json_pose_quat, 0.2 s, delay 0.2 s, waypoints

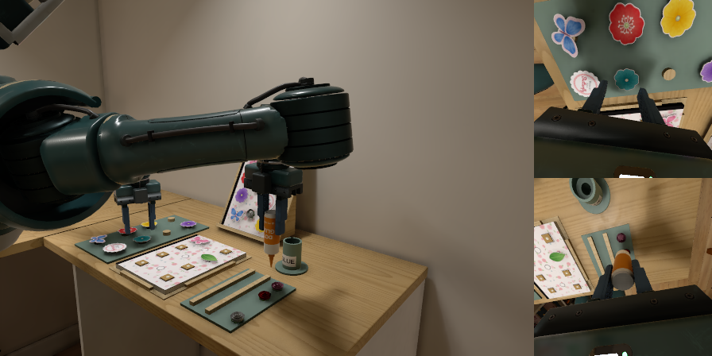R 434 -267 148, 1 0 -100, -1 -100 0, 30. L 409 159 48, 0 -1 -100, 94 -35 1, 52. Base. Camera -149 -717 419, 76 61 -23, 63 -78 2
{"right": {"position": [0.434, -0.267, 0.148], "rotation": [0.001, -1.000, 0.003, -0.004], "gripper": 0.030}, "left": {"position": [0.409, 0.159, 0.048], "rotation": [0.006, 0.823, 0.568, -0.002], "gripper": 0.052}, "base": [0.000, 0.000, 0.000]}

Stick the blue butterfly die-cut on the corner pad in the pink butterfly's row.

{"right": {"position": [0.434, -0.267, 0.149], "rotation": [0.000, -1.000, 0.002, -0.007], "gripper": 0.025}, "left": {"position": [0.353, 0.231, 0.047], "rotation": [0.002, 0.877, 0.480, -0.004]}, "base": [-0.001, 0.000, 0.000]}
